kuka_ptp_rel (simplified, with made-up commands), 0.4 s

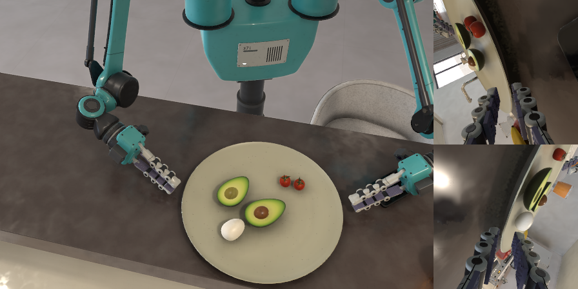R joints 38 61 153 66 85 -11, 636 -355 48, 63 66 -41, 11 44 89, 19. L joints 11 75 128 65 93 -11, 752 79 50, 12 -90 -42, 11 44 -89, 19. Torso joints 417. Camera 1167 -317 839, -62 9 -78, 15 99 0

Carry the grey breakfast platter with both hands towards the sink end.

R: PTP_REL {A1 -2.45, A2 1.79, A3 0.36, A4 -0.13, A5 -2.23, A6 1.02}
L: PTP_REL {A1 -1.96, A2 1.28, A3 0.46, A4 -0.48, A5 -1.58, A6 0.80}
